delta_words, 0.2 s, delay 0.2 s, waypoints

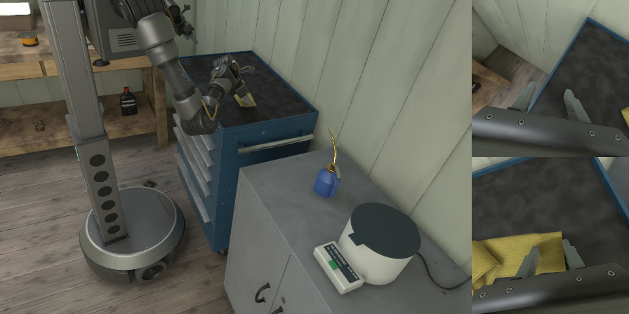R 121 731 1254, 54 82 20, 35 0 -93, 46. L -169 644 1667, 42 81 41, 70 1 -72, 56. Base. Camera 1343, 6 64 76, 100 -9 0

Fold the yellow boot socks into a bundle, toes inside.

R down 3 tipaway 0 L down 1 B501500500
